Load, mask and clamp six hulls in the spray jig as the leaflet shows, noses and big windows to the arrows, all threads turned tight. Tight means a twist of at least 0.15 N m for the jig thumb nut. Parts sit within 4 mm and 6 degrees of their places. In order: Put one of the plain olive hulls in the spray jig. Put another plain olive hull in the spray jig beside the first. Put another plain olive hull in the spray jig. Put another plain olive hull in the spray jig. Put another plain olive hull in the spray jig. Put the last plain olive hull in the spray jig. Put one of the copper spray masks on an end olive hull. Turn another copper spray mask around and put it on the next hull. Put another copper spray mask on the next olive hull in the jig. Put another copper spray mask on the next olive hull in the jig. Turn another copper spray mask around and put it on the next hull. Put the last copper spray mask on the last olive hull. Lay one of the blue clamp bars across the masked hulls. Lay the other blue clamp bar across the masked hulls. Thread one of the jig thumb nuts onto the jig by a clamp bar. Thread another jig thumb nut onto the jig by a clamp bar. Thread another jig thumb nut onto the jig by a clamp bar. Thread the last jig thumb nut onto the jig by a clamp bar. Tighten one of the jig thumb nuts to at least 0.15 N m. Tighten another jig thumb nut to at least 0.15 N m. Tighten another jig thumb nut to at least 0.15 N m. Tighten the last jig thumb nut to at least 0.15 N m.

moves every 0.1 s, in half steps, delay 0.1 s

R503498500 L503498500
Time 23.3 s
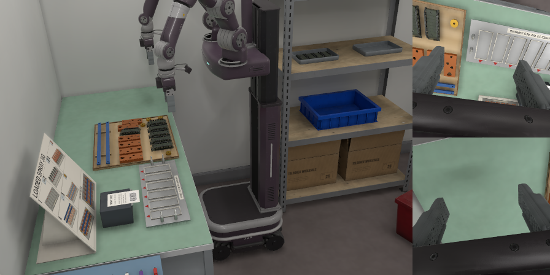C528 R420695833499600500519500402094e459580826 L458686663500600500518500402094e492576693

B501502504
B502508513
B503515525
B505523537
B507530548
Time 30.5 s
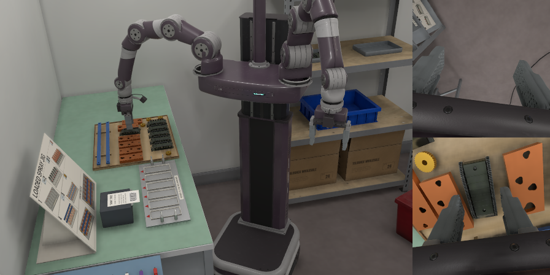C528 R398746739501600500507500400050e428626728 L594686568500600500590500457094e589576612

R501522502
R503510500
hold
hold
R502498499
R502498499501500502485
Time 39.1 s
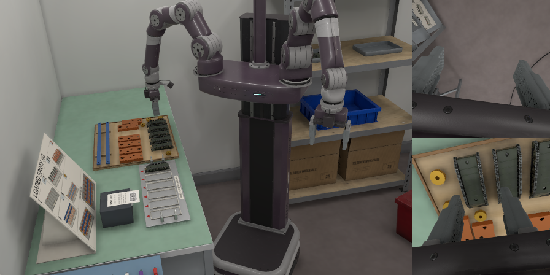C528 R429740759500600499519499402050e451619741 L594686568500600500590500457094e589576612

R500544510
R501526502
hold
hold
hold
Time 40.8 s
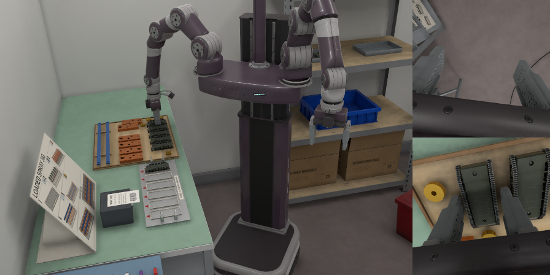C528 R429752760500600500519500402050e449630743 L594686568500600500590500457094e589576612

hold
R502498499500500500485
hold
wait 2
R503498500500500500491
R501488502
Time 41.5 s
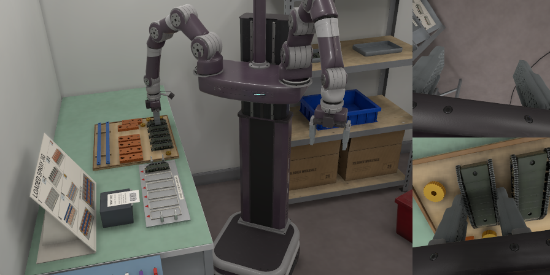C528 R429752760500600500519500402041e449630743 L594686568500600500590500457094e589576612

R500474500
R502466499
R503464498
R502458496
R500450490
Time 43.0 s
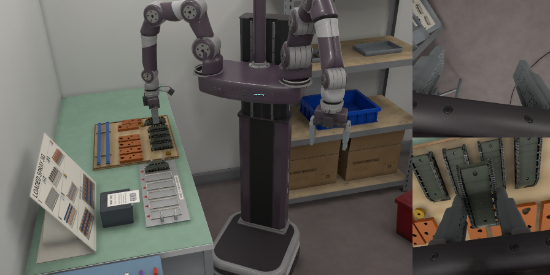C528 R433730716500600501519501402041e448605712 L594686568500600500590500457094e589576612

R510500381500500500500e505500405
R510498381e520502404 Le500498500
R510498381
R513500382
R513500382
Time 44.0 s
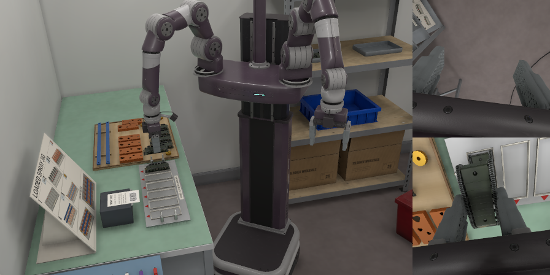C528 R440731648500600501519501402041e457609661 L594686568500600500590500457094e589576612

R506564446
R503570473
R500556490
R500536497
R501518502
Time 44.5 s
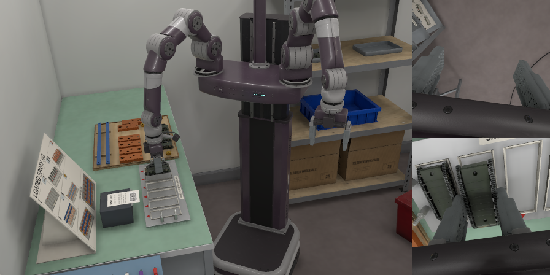C528 R442746637501600500519500402041e456623654 L594686568500600500590500457094e589576612

hold
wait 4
R500498503
hold
hold
R502506503
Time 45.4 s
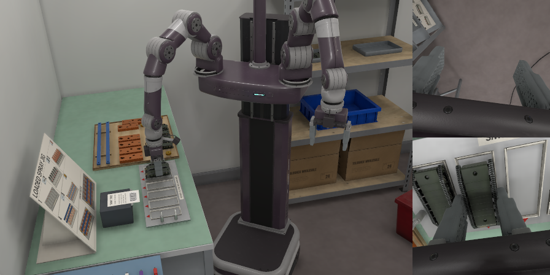C528 R442748637500600500519500402041e456625654 L594686568500600500590500457094e589576612

R502514503
R501514502
R500512500
hold
hold
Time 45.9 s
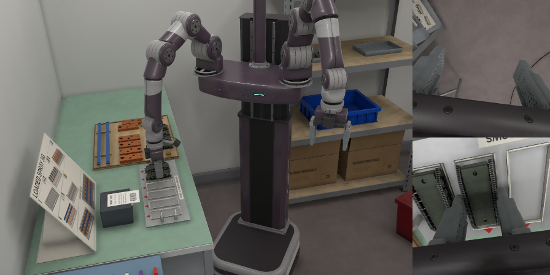C528 R442751637500600500519500402041e456628653 L594686568500600500590500457094e589576612

hold
R500500503500500500510
R500500503500500500509
hold
R501498502
R501492502
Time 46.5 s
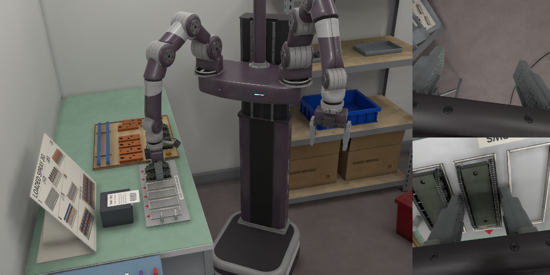C528 R442752637500600500519500402050e455628653 L594686568500600500590500457094e589576612

R501480502
R501472502
R500468503
R499458508
R499442516
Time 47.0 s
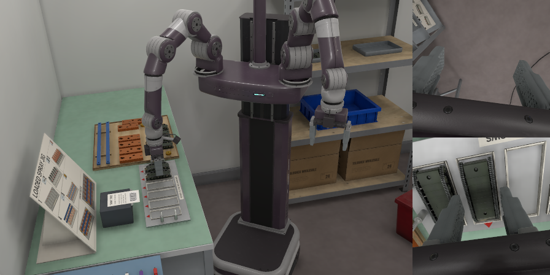C528 R442746637500600500519500402050e456623654 L594686568500600500590500457094e589576612

R498438538
R495448568
R492466595
R490484613
R490496623e475490578
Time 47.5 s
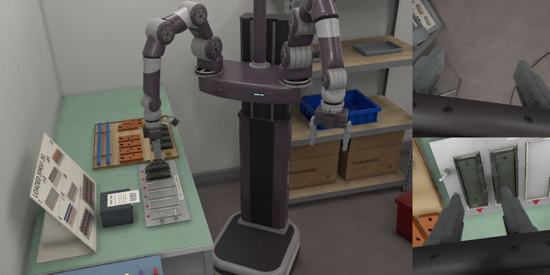C528 R441733651500600500519500402050e456609665 L594686568500600500590500457094e589576612

R490500626e475494585
R491500625e478496590
R490498623e492500595 Le500498500
R490498623e499502597
R490498623e499502597
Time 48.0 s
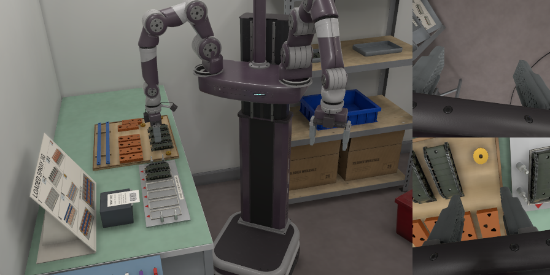C528 R437733685500600500519500402050e449607688 L594686568500600500590500457094e589576612

R489500624e502502598
R489500624e510504596
R486498624e517506591
R487498625e519506588
R488502620e517514579 Le500498503
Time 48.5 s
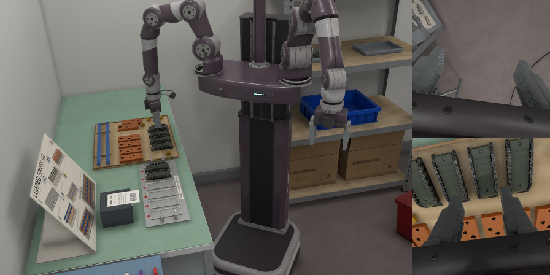C528 R434733719500600500519500402050e448607715 L594686568500600500590500457094e589576612

R491512607e515524568 Le500498500
R493530586
R495552555
R498556528
R498544511501500502500
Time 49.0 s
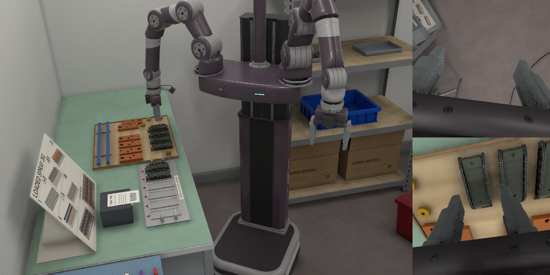C528 R432739744500600500519500402050e450616732 L594686568500600500590500457094e589576612

R501526502
R503510500
hold
hold
hold
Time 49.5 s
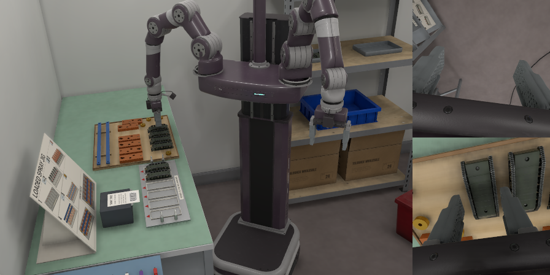C528 R432746745500600500519500402050e449622734 L594686568500600500590500457094e589576612

R499506498
R500514497500502500500
R500518497
R500520497
R500518500
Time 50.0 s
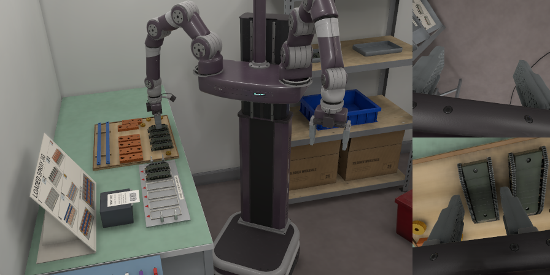C528 R432749745500600500518500402050e448625734 L594686568500600500590500457094e589576612

R503514500
hold
R500500500
hold
hold
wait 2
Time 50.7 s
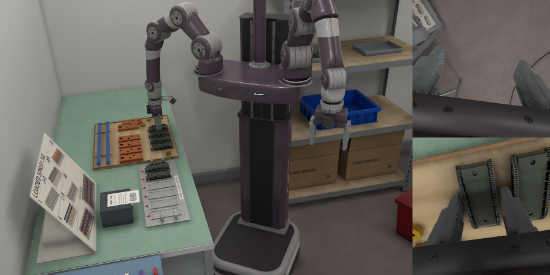C528 R432752745500600500518500402050e447628735 L594686568500600500590500457094e589576612

hold
R502498499
hold
hold
hold
R500500500500500500485
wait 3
R503492500500500500491
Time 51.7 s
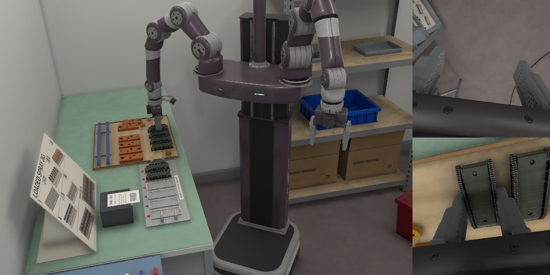C528 R432752745500600500518500402041e447628734 L594686568500600500590500457094e589576612

R503480500
R500470500
R500466500
R502462499
R503454493
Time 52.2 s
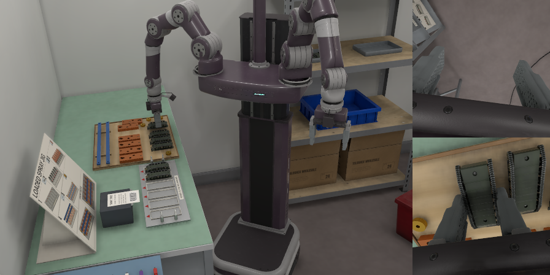C528 R432745745500600500518500402041e449620733 L594686568500600500590500457094e589576612

R503444480
R503436460
R506444434
R511466406
R513484389
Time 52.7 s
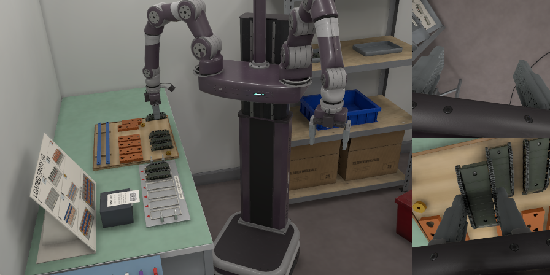C528 R433731733500600501518501402041e451606722 L594686568500600500590500457094e589576612

R513494382
R513500382e494496413
R513502382e499500410
R513500382e508500408
R513498382e515502408 Le501500502
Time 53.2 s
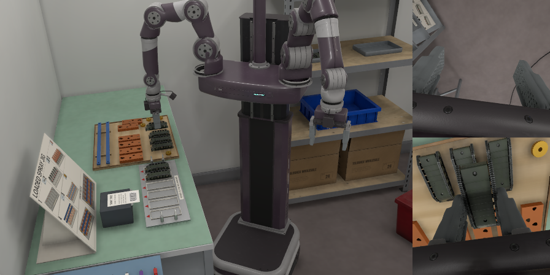C528 R436730704500600501518501402041e449604703 L594686568500600500590500457094e589576612

R513500382e520504409 Le500498500
R512500380e522504410
R512500380500498500500e528508416 Le502498499
R512500380
R512500380497500500500
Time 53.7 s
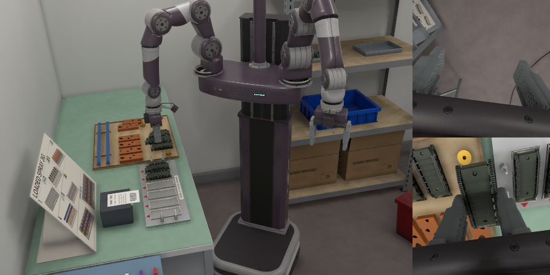C528 R439730671500600501519502402041e455605678 L594686568500600500590500457094e589576612

R512500380
R512500380
R513502382
R512514390
R511534406
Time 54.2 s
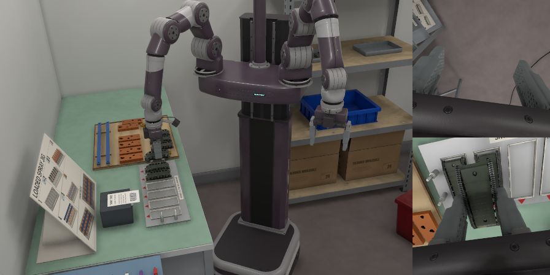C528 R443730635500600501519501402041e462611655 L594686568500600500590500457094e589576612

R507554431
R503570460
R503566483
R499548496
R500526500
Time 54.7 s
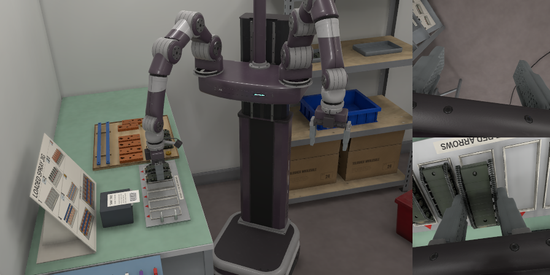C528 R445745622500600501519501402041e462625647 L594686568500600500590500457094e589576612

hold
R501500502
hold
hold
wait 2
R500498503
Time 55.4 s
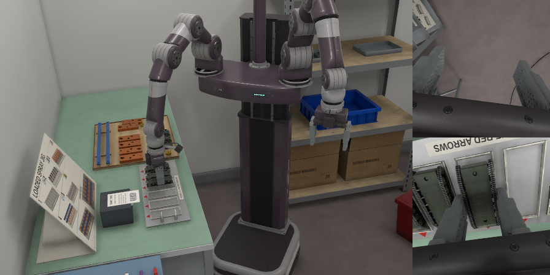C528 R445748622500600500519500402041e462628647 L594686568500600500590500457094e589576612

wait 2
R500506503
R501514504
R502516503
R501512502
hold
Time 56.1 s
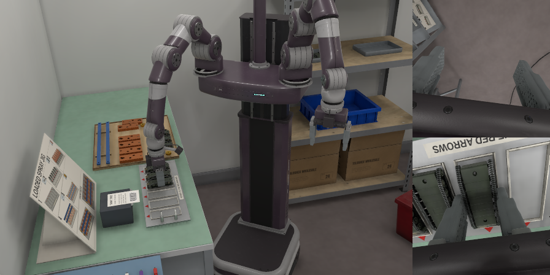C528 R445751622500600500519500402041e461631647 L594686568500600500590500457094e589576612

R500500503
hold
hold
R501500502500500500510
R501500502500500500509
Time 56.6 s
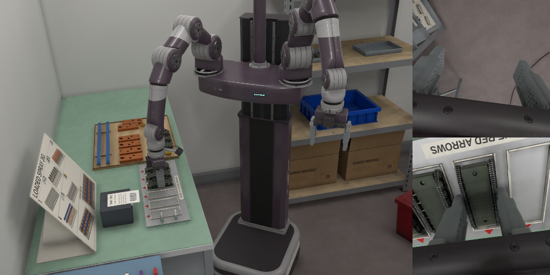C528 R445752622500600500519500402041e461631646 L594686568500600500590500457094e589576612

hold
hold
R500490503
R500480503
R500472503
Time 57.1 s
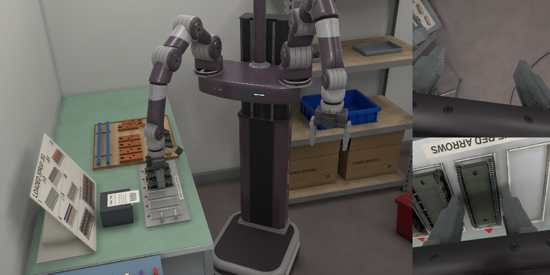C528 R445750622500600500519500402050e461630647 L594686568500600500590500457094e589576612

R501468502
R500460507
R499444516
R497438540
R495446568
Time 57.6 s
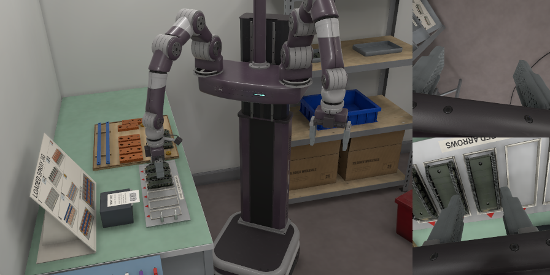C528 R445739624500600500519500402050e462621649 L594686568500600500590500457094e589576612

R492464595
R490484613
R490496623
R490500626
R490500626
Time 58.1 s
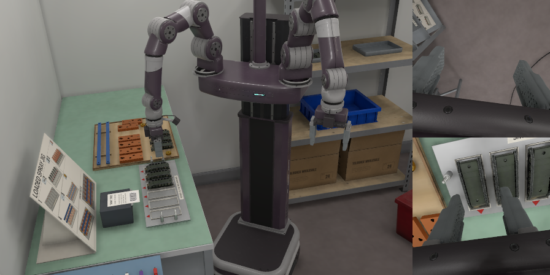C528 R442732653500600499519499402050e458609664 L594686568500600500590500457094e589576612

R491498625
R491498625e479496587
R491500625e495500595 Le500500503
R491500625e496502597
R489498624e497500598
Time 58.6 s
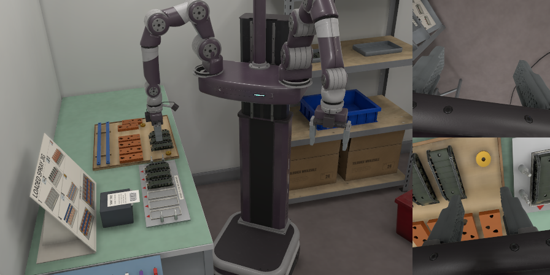C528 R439733687500600500519500402050e451607687 L594686568500600500590500457094e589576612

R489498624e503502599
R489498624e510504596
R490504619500500500500e512510588
R488512610e514520577 Le500500503
R492528587
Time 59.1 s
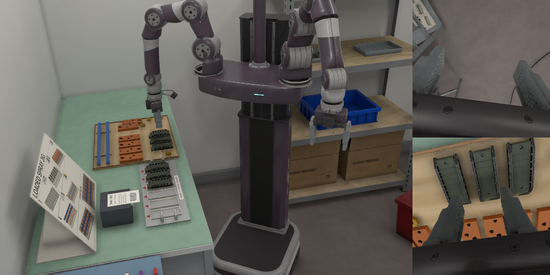C528 R435734722500600499519499402050e450609717 L594686568500600500590500457094e589576612

R495550555
R498558528
R501546512
R501526504
hold
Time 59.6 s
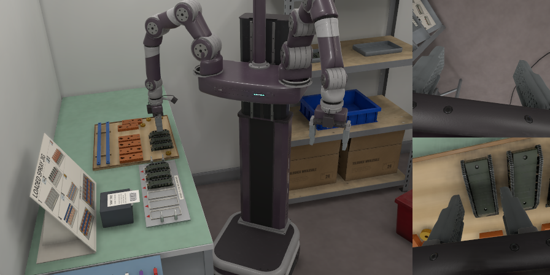C528 R435745730500600500519500402050e448620724 L594686568500600500590500457094e589576612

hold
hold
hold
R499506498
R500514497
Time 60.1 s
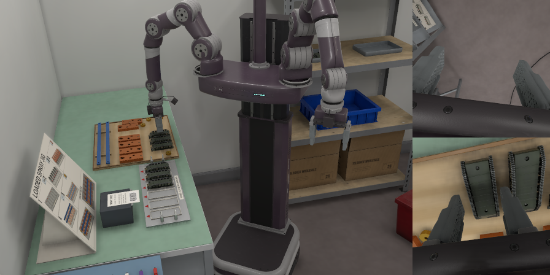C528 R435746730500600500519500402050e448621724 L594686568500600500590500457094e589576612

R502518499
R502520499
R502518499
R500514500
hold
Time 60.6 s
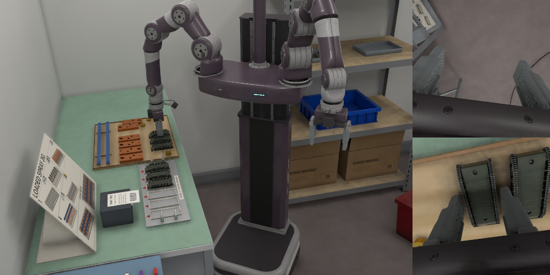C528 R435751729500600500519500402050e446625724 L594686568500600500590500457094e589576612

R501500502
hold
hold
hold
hold
R500500500500498500485
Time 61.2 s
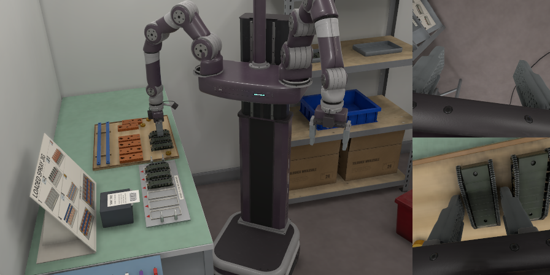C528 R435752730500600500519500402050e446626724 L594686568500600500590500457094e589576612

hold
R502498499500500500500
hold
R500492500500500500491
R501482502
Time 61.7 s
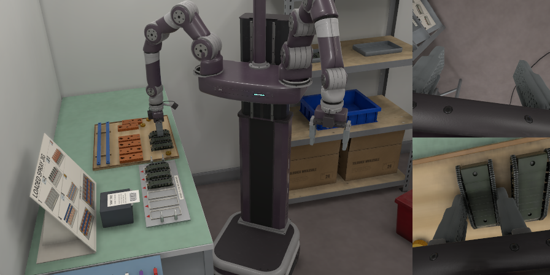C528 R435752729500600500519500402041e446626724 L594686568500600500590500457094e589576612

R501472502
R502466499
R500460497
R502454496
R503446483
